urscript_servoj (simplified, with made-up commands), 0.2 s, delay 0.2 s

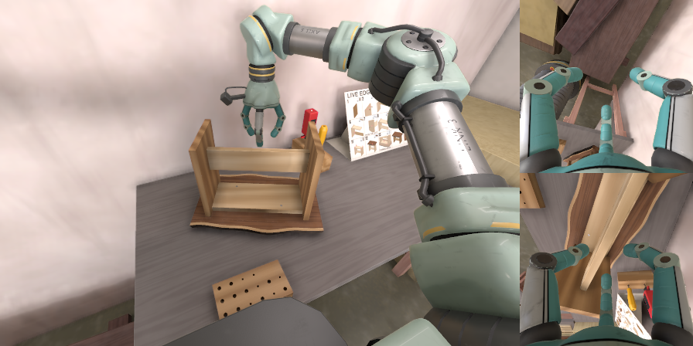R joints 114 31 -107 71 -107 114 -150, 581 -229 1146, -1 0 -100, 87 -50 -1, 55, tips 0 -36 147, 31 18 146, -31 18 147. L joints 124 71 -117 37 -136 128 -29, 365 748 1121, -2 2 -100, 59 81 0, 75, tips 0 45 146, 39 -23 146, -39 -23 146. Torso joints 407. Base. Head -22 41. Camera 105 -29 1451, 70 -29 -65, -38 -93 0
right: servoj([1.9977, 0.5391, -1.8666, 1.2479, -1.8593, 1.9967, -2.6145])
right: rq_move(156)
right: set_thumb([0.000, -0.036, 0.147])
right: set_index([0.031, 0.018, 0.146])
right: set_middle([-0.031, 0.018, 0.147])
left: servoj([2.1727, 1.2449, -2.0365, 0.6409, -2.3709, 2.2297, -0.5070])
left: rq_move(121)
left: set_thumb([0.000, 0.045, 0.146])
left: set_index([0.039, -0.023, 0.146])
left: set_middle([-0.039, -0.023, 0.146])
set_torso([0.407])
set_base([0.000, 0.000, 0.0000])
set_head([-0.3852, 0.7075])

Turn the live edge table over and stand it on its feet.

right: servoj([1.9735, 0.5214, -1.8623, 1.2376, -1.8510, 1.9672, -2.6844])
right: rq_move(155)
left: servoj([2.1741, 1.2459, -2.0371, 0.6432, -2.3720, 2.2308, -0.5062])
left: set_middle([-0.040, -0.023, 0.146])
set_base([0.000, 0.000, 0.0003])
